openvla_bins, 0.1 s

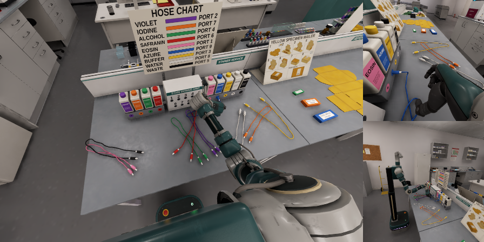R 198 -77 794, 6 8 99, 99 12 -7, 41, tips 14 9 117, 15 85 117, 6 43 74, -10 40 66, -21 39 60. Base. Head -15 56. Camera 1512, 0 -56 -83

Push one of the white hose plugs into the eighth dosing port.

149 128 128 127 132 136 108 129 128 128 128 128 128 128 128 128 128 128 128 128 128 128 128 128 128 128 128
